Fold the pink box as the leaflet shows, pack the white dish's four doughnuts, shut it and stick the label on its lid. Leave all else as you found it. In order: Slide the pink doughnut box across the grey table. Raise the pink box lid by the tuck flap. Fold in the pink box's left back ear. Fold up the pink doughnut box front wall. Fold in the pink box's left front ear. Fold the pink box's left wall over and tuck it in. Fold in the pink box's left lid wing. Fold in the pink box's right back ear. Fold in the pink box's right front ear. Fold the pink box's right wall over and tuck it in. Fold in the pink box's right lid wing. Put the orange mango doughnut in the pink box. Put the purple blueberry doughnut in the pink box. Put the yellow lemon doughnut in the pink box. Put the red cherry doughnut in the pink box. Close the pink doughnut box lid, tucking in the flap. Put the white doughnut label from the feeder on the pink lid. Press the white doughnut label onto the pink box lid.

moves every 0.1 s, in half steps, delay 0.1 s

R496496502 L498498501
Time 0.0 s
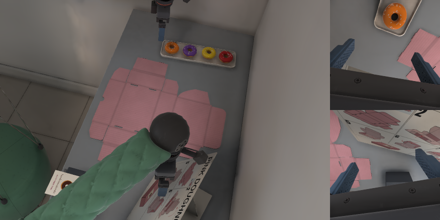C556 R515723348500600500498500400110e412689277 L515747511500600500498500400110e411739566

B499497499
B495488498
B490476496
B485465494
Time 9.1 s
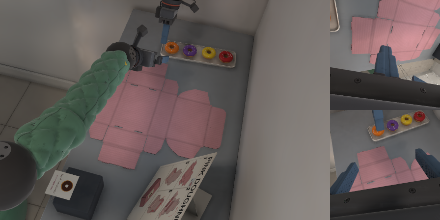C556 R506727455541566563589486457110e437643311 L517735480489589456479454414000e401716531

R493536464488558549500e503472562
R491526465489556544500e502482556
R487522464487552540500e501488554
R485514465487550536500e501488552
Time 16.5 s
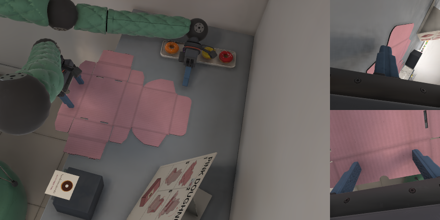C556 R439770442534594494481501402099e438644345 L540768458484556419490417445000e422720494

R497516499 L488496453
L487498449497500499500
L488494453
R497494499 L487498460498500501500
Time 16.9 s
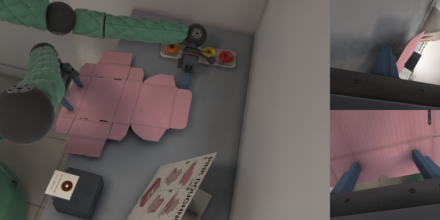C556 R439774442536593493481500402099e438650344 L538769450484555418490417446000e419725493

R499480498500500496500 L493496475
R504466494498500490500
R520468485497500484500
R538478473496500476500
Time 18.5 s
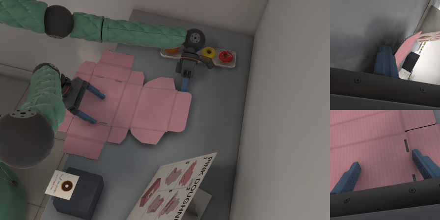C556 R462770428576563485481500402099e439660336 L537769444484555418490416446000e418727492

L495470498
L488440498502500499500
L478416501504502498500
L468402501
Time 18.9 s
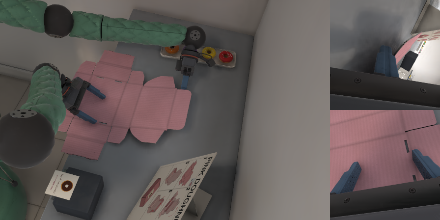C556 R462770428576563485481500402099e439660336 L536763445484555418490417446000e417727494

L459396505
L449400509e482500538
L439408511e475502543
L431412512
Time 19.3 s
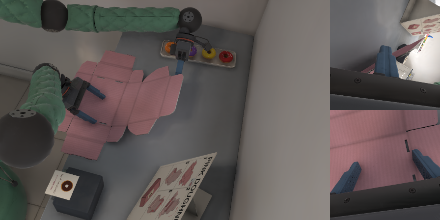C556 R462770428576563485481500402099e439660336 L528743446484557419489418445000e411729503

L421420514
L416430517
L409440517
L405450517
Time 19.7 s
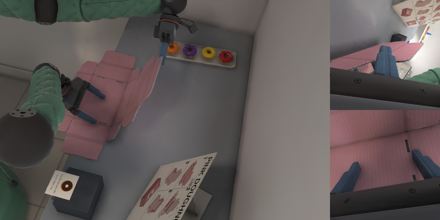C556 R462770428576563485481500402099e439660336 L510726450484557419489418445000e398734517

L397462518503504501500e447508553
L395476519507510501500e448482577
L399502518516518502500e456472576
L410528515520522500500e469462565
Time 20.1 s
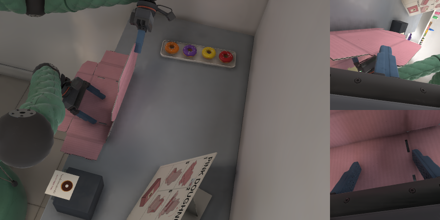C556 R462770428576563485481500402099e439660336 L491719453482559421487419443000e388734529

L440556508521528498500e487462545
L466572506519528494500e504458533
L486590502514520498500e505474517
L493602503e496502502
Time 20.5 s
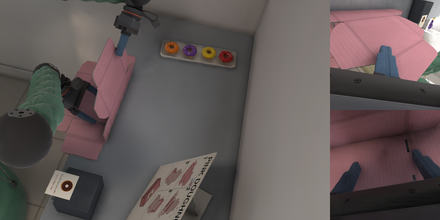C556 R462770427576563485481500402099e439660336 L477730455470570435474428435000e383726541

L502604499496498502500e487530486
L506600498489492500500
L505580496486490497500
L503560497484490494500
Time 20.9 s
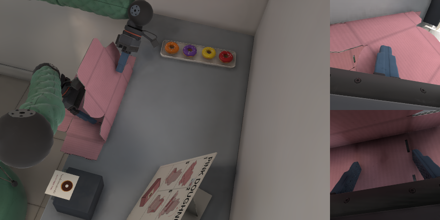C556 R462770428576563485481500402099e439660336 L478752456469569435474428436000e379729541

L497538499486490488500
L491524500492490486500
L493510499497494488500
L497504499501498497500
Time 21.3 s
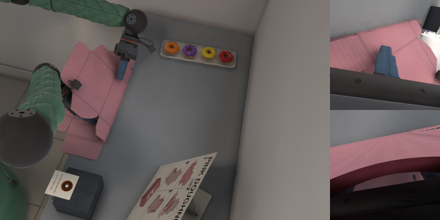C556 R462770428576563485481500402099e439660336 L477761456478564426473423441000e371735541

L508500503504498509500
L519500509506498519500
L529500518507498527500
L535500526508498534500
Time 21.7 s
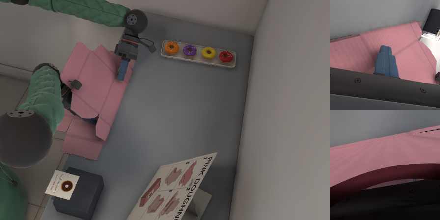C556 R462770427576563485481500402099e439660336 L480762457474564427480423439000e376734539

L536506543507494532500
L531510556506490524500
L513514555502484510500
L495512544500482496500
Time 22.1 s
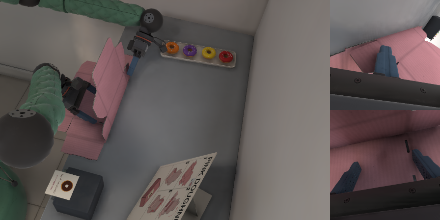C556 R462770428576563485481500402099e439660336 L487764466466560428498423436000e382731536

L482508525502484480500
L476500506504490468500
L474496496506494463500
L473494488510496463500
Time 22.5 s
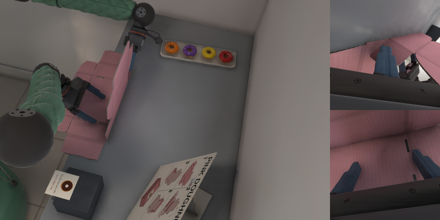C556 R462770428576563485481500402099e439660336 L485766472481564426496424435000e372732543

L472490480518496466500
L469488470525496472500
L473486464526494474500
L481488456528492475500
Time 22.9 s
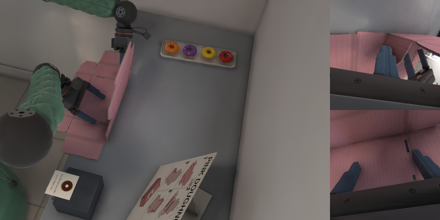C556 R462770428576563485481500402099e439660336 L479765468500576434481436426000e362729551

L491492454526492474500
L501494456523492473500
L505498461518492477500
L506500469514492481500
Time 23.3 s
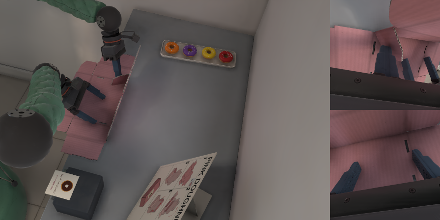C556 R462770428576563485481500402099e439660336 L477764459520585451475456414000e360728553

L504500483
hold
L499498498
hold
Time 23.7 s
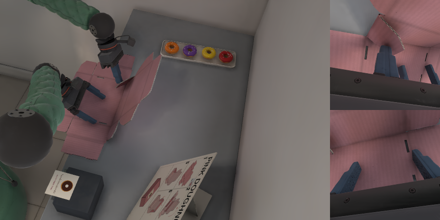C556 R462770428576563485481500402099e439660336 L478764455529586457475463410000e360730551

hold
hold
R497512497504500514500 L476488504499500494500
R496514495506502524500 L448480511498498486500
R497516493507502532500e500508465 L418482518497496484500
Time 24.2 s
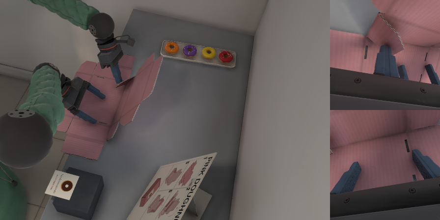C556 R462770428575565486481500402099e439660335 L477764455530585457474463411000e358729553

R494516492508502538500 L400490521496498486500
R497516493509502542500 L392500523499500492500
R497518493509500542500 L391508521500500496500
R497518493509500540500e496522467 L395512515500498496500
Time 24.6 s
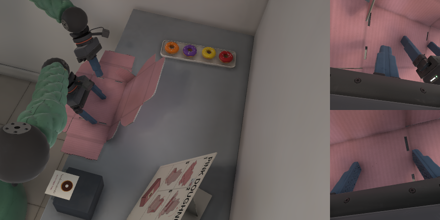C556 R462771427556582488480500402099e439660326 L457762460539581456472465411000e340719566

R497518493509502540500e496522471 L395516508500498496500
R495518493510502537500e496526476 L400526506499498494500e441438534
R496520495509500535500e495532478 L412536503500498491500e454444529
R496520495510500537500e495538483 L445558493500498485500
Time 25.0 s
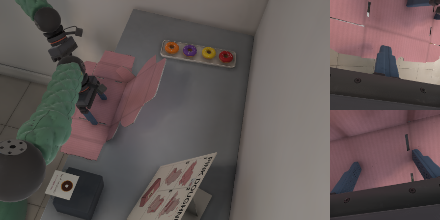C556 R462771427532595493480500402099e438662318 L435766462543579456472466410000e324705575

R496520495510500537500 L484578483497496477500
R496520495507500532500 L525560476497494473500
R497518497506502524500 L551518476496494471500
R497518497504502514500 L545474483498494479500
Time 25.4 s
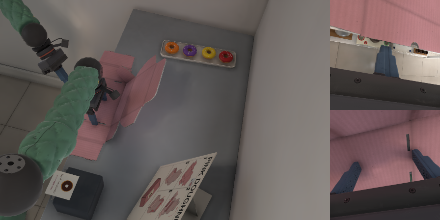C556 R462772427506600499480500402099e437667313 L430779460555571457470469410000e313715571

L520444491500496489500
L515430494
L522430490499500498500
L535440489
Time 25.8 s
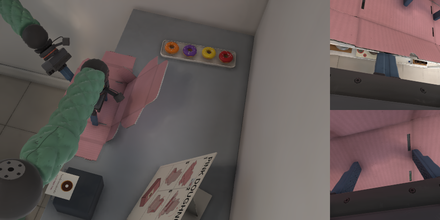C556 R462772427500600500480500402099e437669312 L437771458563565458469471409000e312721567

L547452488
L555468487
L557486486
L551502487
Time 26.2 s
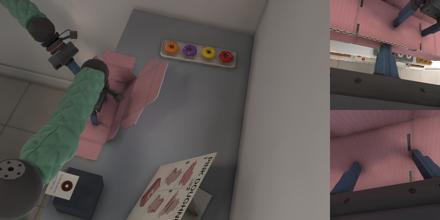C556 R462772427501600500479500402099e437669313 L446762456563565458469471409000e322721567

L542510491
L525510493
hold
L493498518503500501500
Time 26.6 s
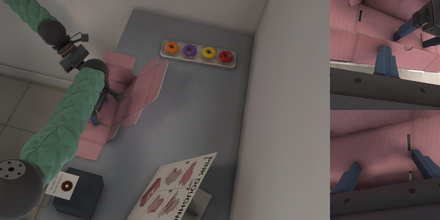C556 R462772427500600500479500402099e437669313 L455763454563565457469471410000e328727563

L481498543507500506500
L478500564511498510500
L477504573512498512500
L483508577511500515500
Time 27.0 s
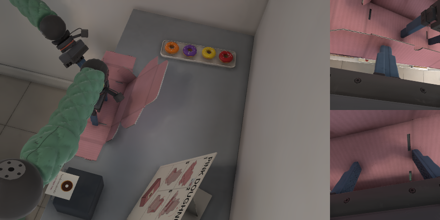C556 R462772427501600500479500402099e437669313 L452763463560570461471474408000e326713571

L492514577509502520500
L516514556508502523500
L538510527505502526500
L541500489500504530500
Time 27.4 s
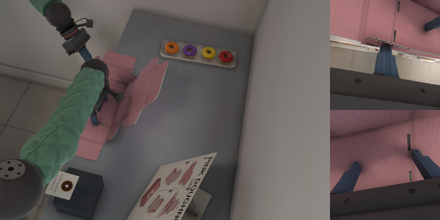C556 R462772427501600500479500402099e437669312 L452766476550579464473476407000e329701576

L534490463497508534500
L516484445498508531500
L498484435501506528500
L481490436506504519500
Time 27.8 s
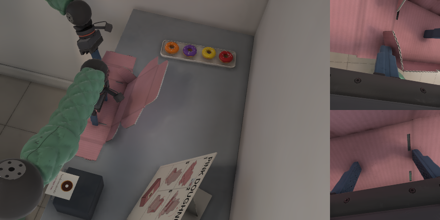C556 R462772427500600500479500402099e437669312 L458765470527588462475468408000e346713567

L473494447510502513500
L477498466509500507500
hold
hold
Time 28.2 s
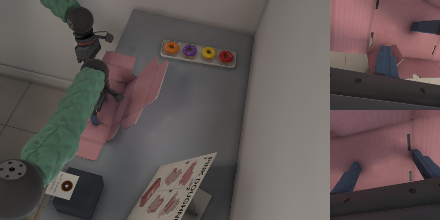C556 R462772427500600500479500402099e437669313 L455764461519592467477471407000e351717563

L497498499
hold
hold
hold
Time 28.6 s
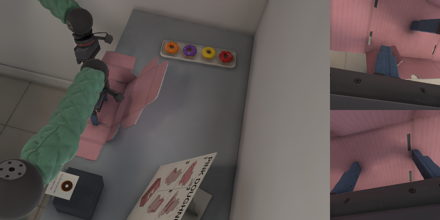C556 R462772427500600500479500402099e437669313 L455764461519592467477471407000e351717563

L498500496
hold
hold
hold
L507482497499490503510
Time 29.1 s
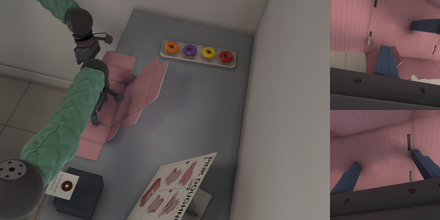C556 R462772427500600500479500402099e437669313 L455764460519592467477471407000e351718563

L515466495496480506520
L519454498494472507500
L515452504493466505524
L505458515494462502500
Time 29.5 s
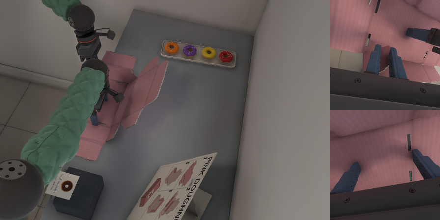C556 R462772427500600500479500402099e437669313 L458757460521592467493468406029e353718562

L493464525493462499511
L489466531495462498500
L490468533495462498509
L490474533492462497500
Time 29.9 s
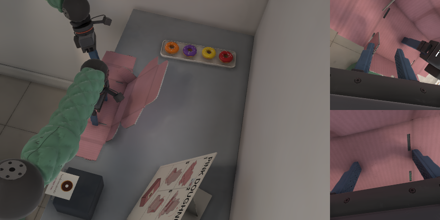C556 R462772427501600500479500402099e437669312 L457750466530591470520464409049e347714567

L486482534492462497508
L482506538490462498500
L477530543488464498508
L475546548487464499500
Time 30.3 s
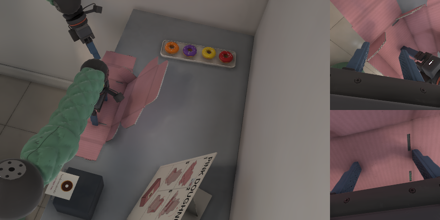C556 R462772427501600500479500402099e437669313 L455748473539588474541458419058e340710570

L473550549486464497507
L472550547486464497500
L472552547486464497508
L473552549486464497500
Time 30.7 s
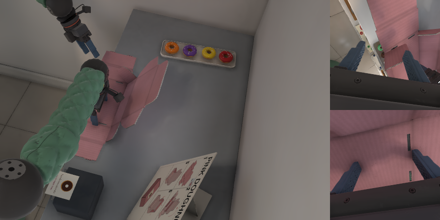C556 R462772427501600500479500402099e437669312 L449759483546585476560450438073e325706574

L473552549487464499507
L475550548487464499500
L476552545486464497507
L485556531484464498500
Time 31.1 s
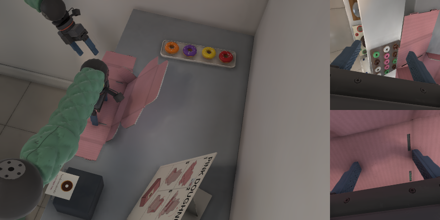C556 R462772427501600500479500402099e437669312 L444771494553582480573444461088e309711573

L495562518484464498504e455588447
L506560504485468500500e475590441
L516556497485472500500e488588438
L533534490489480500500e516568452
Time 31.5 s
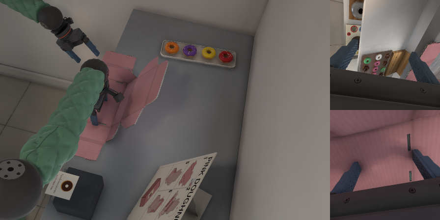C556 R462772427501600500479500402099e437669312 L443784499558580484579440488099e298728562

L545510487496490500500
L539472490
L518444492
L503420488e523480518
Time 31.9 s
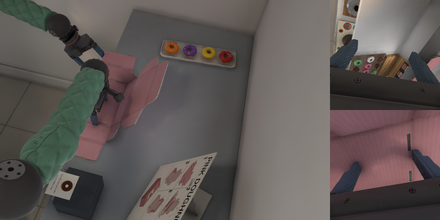C556 R462772427500600500479500402099e437669313 L451787497560579486580440499099e302738555

R493516499501498502500 L497412477e526478519
L492414462500500500503e526488510
L489420448500500500503e529500503
L484432433500500500503
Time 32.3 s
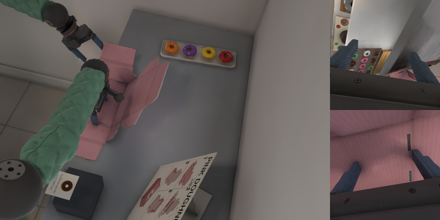C556 R462772427500600500478500402099e437669312 L450768491560579486580439499098e307734558

L483446425
L482460427
L485472441
L494488481e513502499
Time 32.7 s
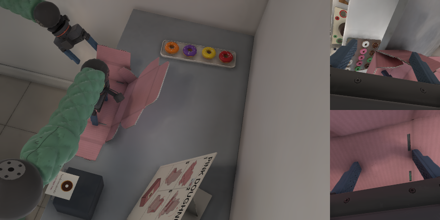C556 R462772427500600500478500402099e437669312 L447759479560579486580439499101e312739555

L505506526e496480517
L513522555e484472522
L515534565e480476519
L514542564e481480517
